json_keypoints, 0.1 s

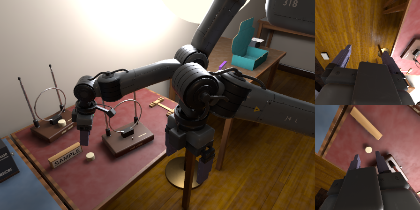R 562 -453 118, 16 -10 -98, -51 -86 0, 48. L 462 -37 280, 0 0 -100, 0 -100 0, 94. Base. Camera 745 211 698, -51 -65 -56, -79 62 0
{"right": {"points": [542.8, -441.6, 236.0, 579.7, -424.0, 118.2, 545.2, -482.6, 118.2]}, "left": {"points": [461.7, -36.9, 399.9, 461.7, -93.9, 279.9, 461.7, 20.1, 279.9]}, "base": [0.0, 0.0, 0.000]}

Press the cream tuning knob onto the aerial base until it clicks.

{"right": {"points": [540.6, -442.5, 192.0, 577.7, -425.0, 74.2, 543.2, -483.5, 74.2]}, "left": {"points": [461.9, -36.8, 400.0, 461.9, -93.8, 280.0, 461.9, 20.2, 280.0]}}
